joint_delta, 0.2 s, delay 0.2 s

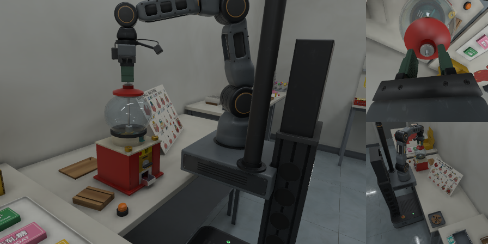R joints -43 6 99 0 76 0, 354 274 370, 0 -1 -100, -69 73 0, 42. Torso joints 475. Base. Camera -221 855 464, 50 -82 -29, -85 -53 5

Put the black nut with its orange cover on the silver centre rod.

R440506454500541560508 B500500500
